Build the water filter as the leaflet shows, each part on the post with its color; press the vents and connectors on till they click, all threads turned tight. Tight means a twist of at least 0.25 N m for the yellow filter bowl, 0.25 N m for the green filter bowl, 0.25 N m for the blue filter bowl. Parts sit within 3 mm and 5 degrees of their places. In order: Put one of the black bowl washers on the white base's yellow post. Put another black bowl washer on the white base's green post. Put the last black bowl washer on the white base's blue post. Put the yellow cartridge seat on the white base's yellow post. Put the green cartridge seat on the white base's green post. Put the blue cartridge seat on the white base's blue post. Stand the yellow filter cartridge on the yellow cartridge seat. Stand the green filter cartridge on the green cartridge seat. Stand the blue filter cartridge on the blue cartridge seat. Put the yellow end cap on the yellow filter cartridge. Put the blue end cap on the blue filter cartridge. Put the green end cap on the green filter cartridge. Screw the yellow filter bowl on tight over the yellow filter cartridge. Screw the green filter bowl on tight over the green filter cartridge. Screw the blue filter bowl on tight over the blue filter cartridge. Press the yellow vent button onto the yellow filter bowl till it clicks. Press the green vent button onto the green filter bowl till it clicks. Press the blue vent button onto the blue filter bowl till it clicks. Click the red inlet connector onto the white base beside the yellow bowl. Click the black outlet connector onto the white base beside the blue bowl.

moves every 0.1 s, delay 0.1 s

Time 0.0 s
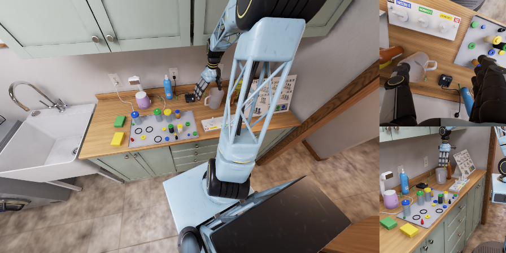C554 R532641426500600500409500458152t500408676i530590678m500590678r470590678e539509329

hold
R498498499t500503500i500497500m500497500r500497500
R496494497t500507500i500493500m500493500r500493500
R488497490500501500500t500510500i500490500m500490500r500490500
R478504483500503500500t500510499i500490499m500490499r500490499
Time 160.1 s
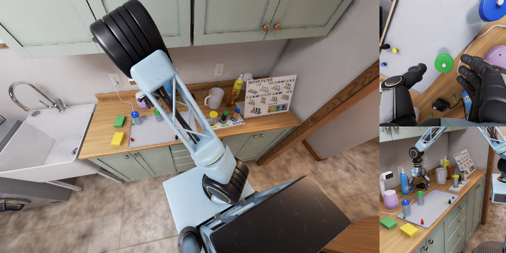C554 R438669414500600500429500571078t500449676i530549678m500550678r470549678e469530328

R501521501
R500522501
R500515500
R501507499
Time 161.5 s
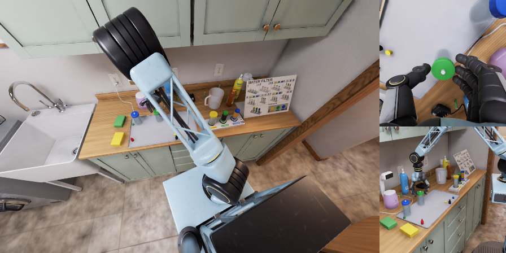C554 R438678414500600500429500571054t500460676i530536678m500538679r470537678e466533332

Rt500506498i500500499m500498499r500500499
Rt500514495i500497498m500492497r500497498
Rt500519494i500492498m500489497r500492498
R501498500t500515496m500488498
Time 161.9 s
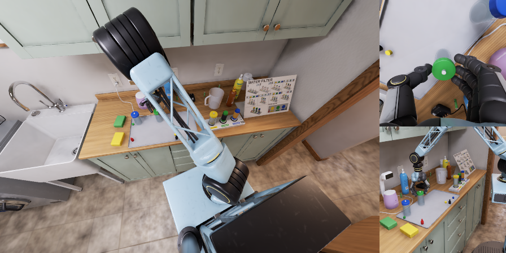C554 R438678414500600500429500571051t500465675i530533677m500539678r470533677e466533332

R503493500t500516496i500491499m500480496r500491499
R508487500500498500500t500515496m500476495r500492499
R522479499500493500500t500516496i500494499m500475495r500492499
R536473498500488500500t500518495i500495499
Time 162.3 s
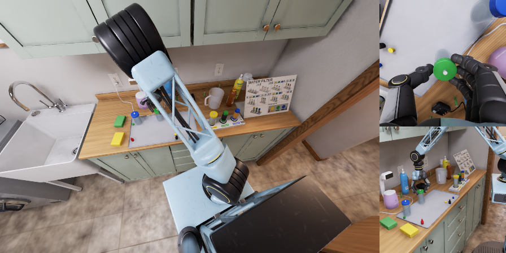C554 R440674414500600500427500569050t500468674i530526676m500540678r470527676e468532331

R549470498500483500500t500518495m500477495r500495499e536474492
R554469498500479500500t500517495i500497499r500496499e540474491
R556469498499476500500e543475490
R558470498499474500500t500516496i500498500m500479496
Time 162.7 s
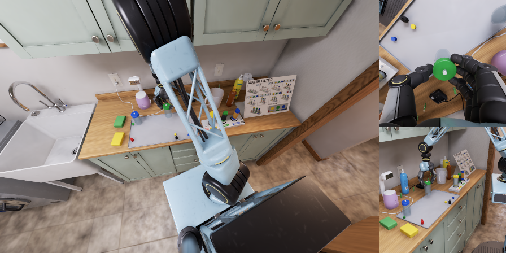C554 R462662413500600501411499546049t500467675i530526676m500540678r470526676e484521327

R559471497499472499500
R558472497500471499500t500515496r500497499
R559474498500471499500
R560476498499471499500t500514496
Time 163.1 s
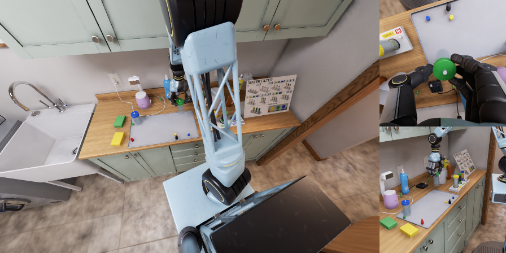C554 R487649412499600501400499505050t500467675i530526677m500540679r470526676e504511322

R561479497499470499500t500514497m500480496
R562481497500470499500
R562485497500471499500t500513497
R561488498499473499500
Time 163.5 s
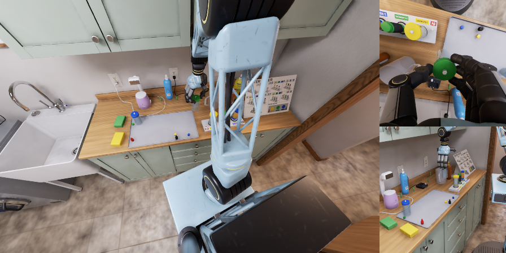C554 R514640411499600501408500460050t500467675i530526677m500539679r470526676e519506317

R561491498499473499500t500513497i500499500m500481496r500498500e515497497
R563493497500474499500t500512497
R564496497500476499500
R564499497500477499500m500482496
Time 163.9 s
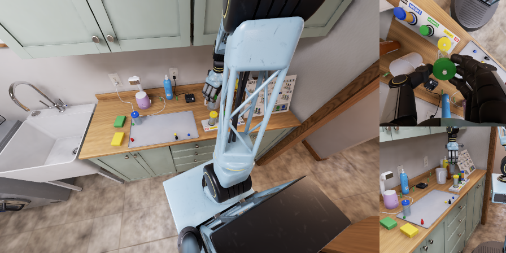C554 R542637410499600500431500427050t500466675i530526677m500539679r470526677e527504314

R558504498500481499500
R549508498500485499500t500511497i500500499r500499499
R531513499500491499500
R514515500t500511498e508504510
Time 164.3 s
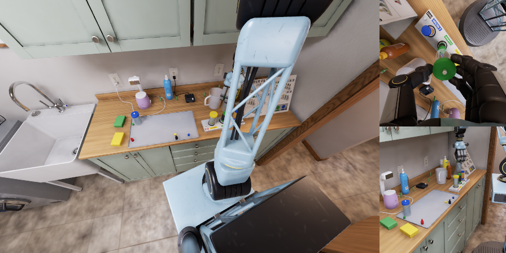C554 R565639409499600500453500412050t500466675i530526676m500539679r470526677e534505318

R503511499t500512497i500499500r500498499e507502505
Rt500513497i500498500m500481496r500497500
R499499500500500500500t500514497i500497500m500480496
hold
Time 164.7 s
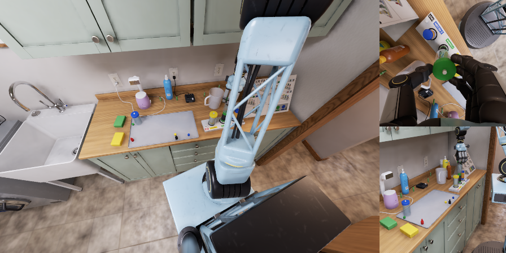C554 R567643409500600500454500411050t500466675i530526676m500539679r470526676e536506321

R500500500t500513497r500497499
R500503500t500512497i500499500m500483497
R499507501499500500500m500485497r500498499
R499513502498500500500t500511498m500484497r500499500
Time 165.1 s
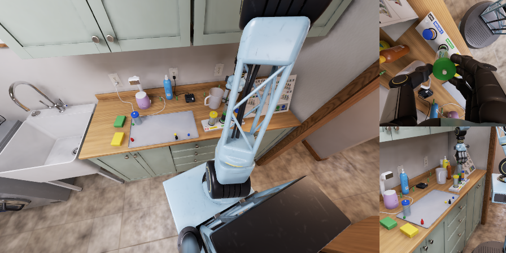C554 R567644409500600500454500411050t500466676i530526677m500539679r470526677e536506322

R500519501498500501500t500510498i500500499m500483497e506506515
R500527500e509507517
R500533500e509509520
R499536500e509510522
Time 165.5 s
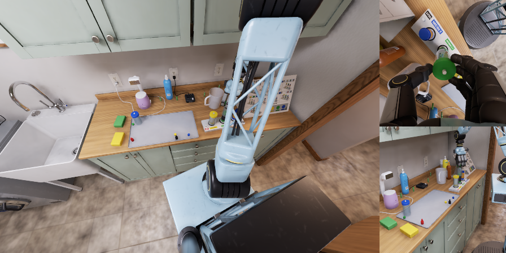C554 R567654410499600498454497411050t500466676i530526676m500539679r470526677e538509328

R499535500e509510522
R500528499e510509517
R500520499e512507511
R500513499e511504506
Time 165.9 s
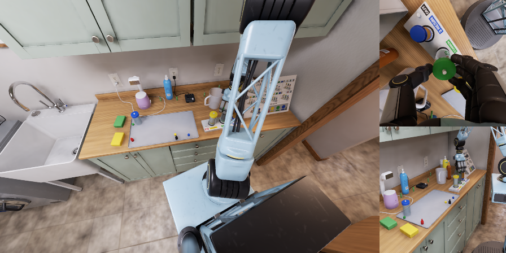C554 R567668410499600497454497411050t500466676i530526676m500539679r470526677e542513337

R500508500e508503504
R500504500e505502502
R498503500500501500500e503502502
R499503500500513500500e501501501
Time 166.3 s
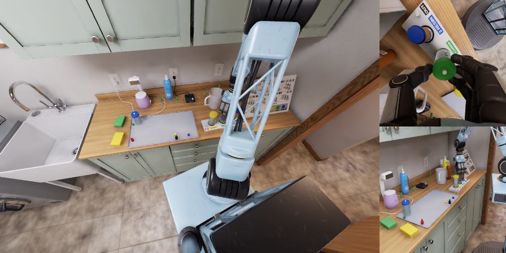C554 R567670410499600498454498411050t500466676i530526676m500539679r470526677e545514339

R500503499500527500500
R500503499500538500500
R500503498500545500500
R500503498500548500500
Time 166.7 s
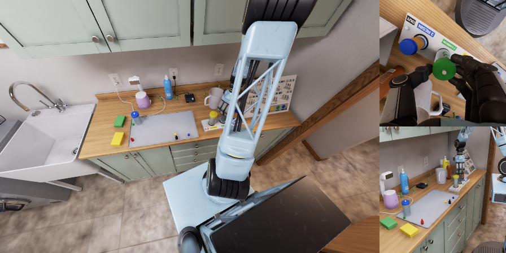C554 R567670409498600498420498440050t500466676i530526676m500539679r470526677e544514339

R499503497500549500500
R499503497500549500500
R499503497500549500500
R498503497500549500500e481502504
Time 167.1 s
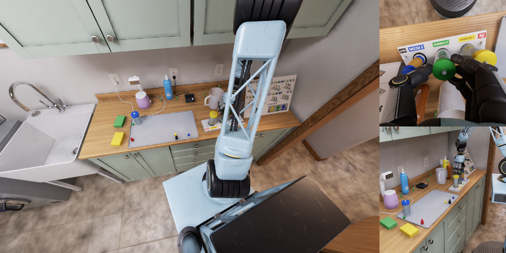C554 R568670409498600500400498509050t500466676i530526676m500539679r470526677e539514339

R498503497500549500500
R498502497500548500500
R497502497500547501500
R497502497500547501500
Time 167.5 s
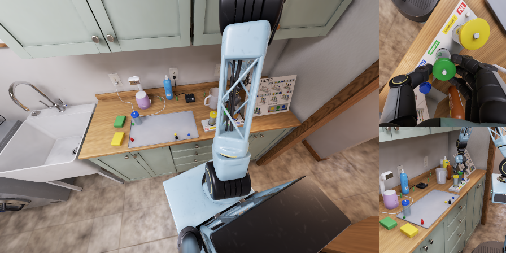C554 R567670408498600502431497573050t500466676i530526676m500539679r470526677e531515340

R497502497500547500500e476505506
R496502498500547500500
R496502498500546500500t500509498i500499501m500485497r500499500
R496502498500546500500m500484497
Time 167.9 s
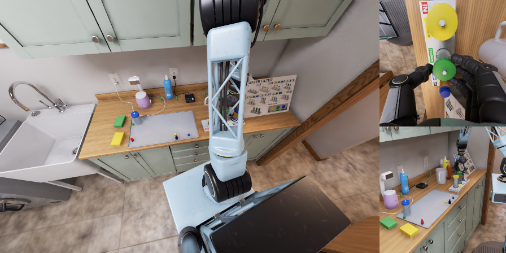C554 R567670408499600503495497600050t500466676i530526676m500540679r470526677e522516342

R496502499500547500500
R496502500500547500500m500485497
R496502500500547500500e469513510
R496501500500547500500t500507498m500486497r500499499e467516511
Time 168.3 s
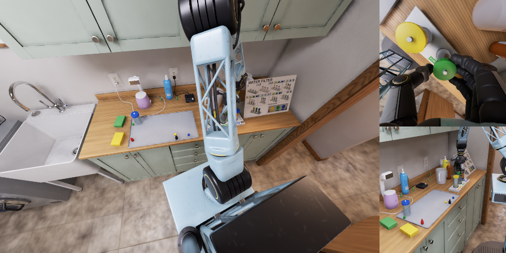C554 R566671408501600503561497579050t500467676i530527677m500540679r470527677e512519344

R497501501500548500500t500507499m500484497e468517511
R498502501500549500500m500482496
R498501501500548500500t500507498i500498499m500481496
R498501501500547500500
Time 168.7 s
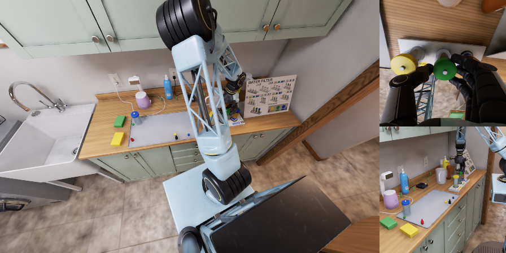C554 R565671409503600501598497519050t500467676i530527677m500541679r470527677e499526348

R499501501500547500500e470524514
R499501501500547500500t500509498m500481496r500498499
R499501501500547500500t500510498i500497499m500481496r500497500
R500501501501547500500t500511498m500480496e474527513
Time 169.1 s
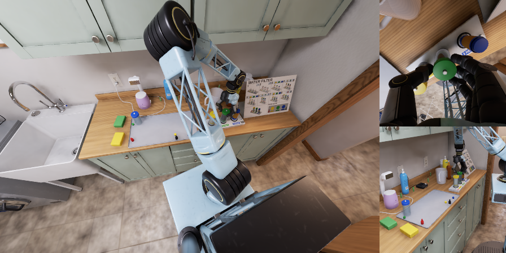C554 R565671409502600499587497451050t500467675i530526676m500540679r470527676e487536354

R500500501501547500500
R500500501500544500500m500481496
R500501500500539500500m500483497
R499501500500527500500
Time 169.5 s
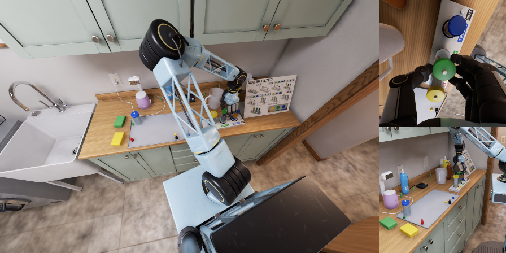C554 R566671410501600498537498407050t500466676i530526676m500539679r470526677e478546359

R499500500500513500500t500510498i500499500m500484497r500500499
hold
Rt500509498m500483497
Rr500500501
Rt500505499i500499500m500491499r500500501
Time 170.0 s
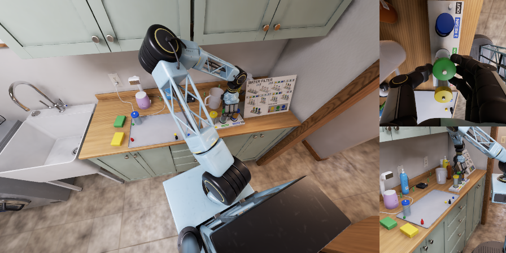C554 R566671410501600498520498402051t500465676i530526677m500539679r470526677e475549361

R499500500t500501500i500501500m500501500r500499500
R499499501t500499500r500500499
R500499501m500501500r500501499
R500499500500492500500t500499500i500501500r500502500e500499499
R499498500499479500500t500499500i500502500m500501500r500502500
R498497500499467501500t500495500i500506500m500504500r500506501
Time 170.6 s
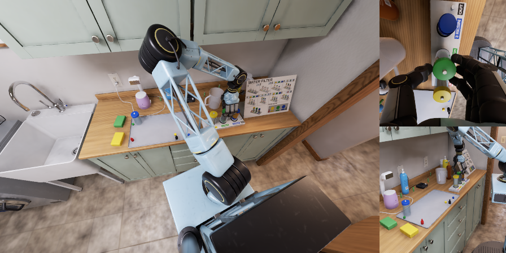C554 R566671410501600498529498404054t500464676i530527677m500541679r470528676e475549361

R498495500500459502500t500490500i500513501m500508499r500512501
R499494499500455501500t500488500i500516501m500511499r500515501e520474486
R499496498499454501500t500491500i500513501m500507499r500513501e520476487
R498498498499454501500m500502500e523477488
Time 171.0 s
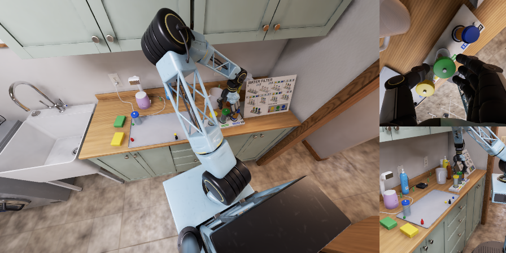C554 R565669410501600498580498440072t500455676i530541678m500550678r470540678e483539356

R500499498500453502500m500498500
R500499498500452502500m500497500
R500499498500452501500m500497500r500501500e525482488
R499500498500452501500m500497500
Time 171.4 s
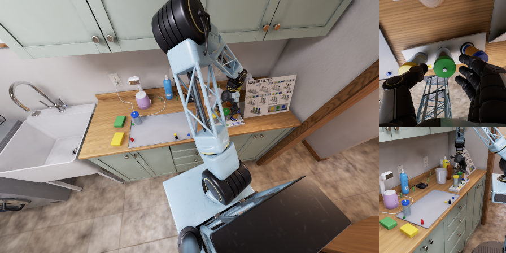C554 R565668409500600498600500508075t500452676i530545678m500550678r470545678e495529351

R500500498499452501500m500497500
R502499498499452501500
R501500498500452501500e525487491
R501500498500453501500
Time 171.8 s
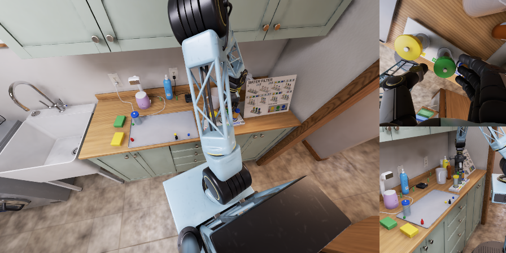C554 R565668408501600498568501573072t500452676i530545678m500547678r470546678e506522346

R501500498500453501500
R502500499500452501500
R502499499499452501500
R502499500499452501500e519495495
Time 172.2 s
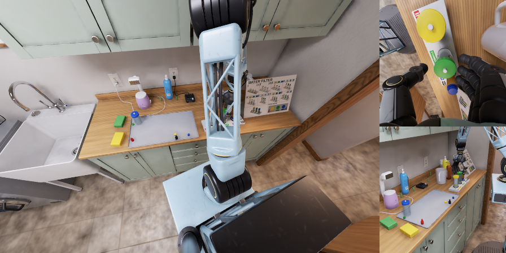C554 R566668407500600499501501600072t500452676i530545678m500547678r470546678e517517342

R502500501500453501500
R502501501500454501500
R502500501500454501500
R501500501500454500500
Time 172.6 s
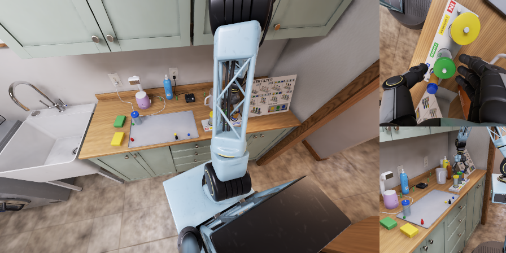C554 R567668408500600499435501576072t500452676i530545678m500547678r470546678e526515340

R501500501500454500500
R500500501500455501500e514498497
R501500502500455501500
R500500502500454500500
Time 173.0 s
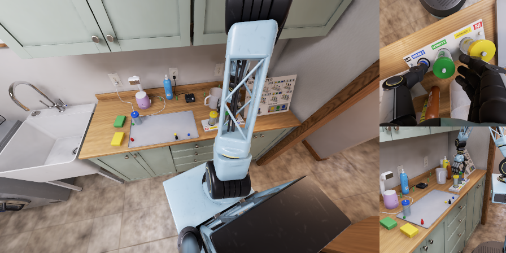C554 R567668408500600499401500516072t500452676i530545678m500547678r470546678e534514339

R500501502500454500500
R500503502500454501500
R499505502500454501500
R499505501500456500500e512501501
